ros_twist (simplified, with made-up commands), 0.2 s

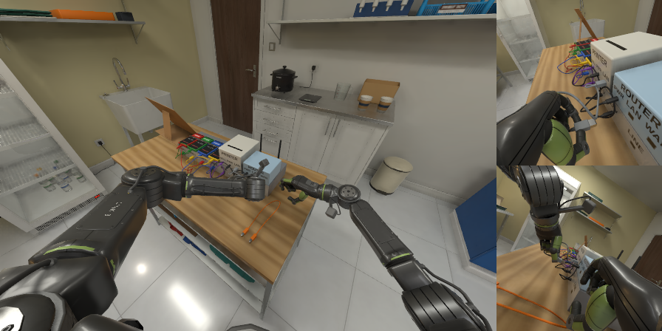R 574 3 115, 7 61 -79, 35 73 59, 18, tips 17 24 107, 17 70 107, 6 43 74, -10 40 66, -21 39 59. L 573 182 95, 47 -7 -88, -25 -97 -5, 3, tips 18 -33 107, 19 -58 109, 6 -45 63, -10 -43 56, -22 -42 51. Base. Head 16 39. Camera 107 23 628, 75 21 -63, 27 -96 0

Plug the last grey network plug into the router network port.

right_twist: {linear: {x: 0.000, y: 0.000, z: 0.000}, angular: {x: 0.00, y: 0.00, z: 0.00}}
right_gripper: {position: 0.018}
right_thumb: {thumb_x: 0.000, thumb_y: 0.000, thumb_z: 0.000}
right_index: {index_x: 0.000, index_y: 0.000, index_z: 0.000}
right_middle: {middle_x: 0.000, middle_y: 0.000, middle_z: 0.000}
right_ring: {ring_x: 0.000, ring_y: 0.000, ring_z: 0.000}
right_little: {little_x: 0.000, little_y: 0.000, little_z: 0.000}
left_twist: {linear: {x: 0.061, y: -0.048, z: -0.016}, angular: {x: 0.00, y: 0.00, z: 0.00}}
left_gripper: {position: 0.000}
left_thumb: {thumb_x: 0.000, thumb_y: 0.000, thumb_z: 0.000}
left_index: {index_x: 0.000, index_y: 0.000, index_z: 0.000}
left_middle: {middle_x: 0.000, middle_y: 0.000, middle_z: 0.000}
left_ring: {ring_x: 0.000, ring_y: 0.000, ring_z: 0.000}
left_little: {little_x: 0.000, little_y: 0.000, little_z: 0.000}
cmd_vel: {linear: {x: 0.000, y: 0.000}, angular: {z: 0.00}}
head: {pan: 0.00, tilt: 0.00}
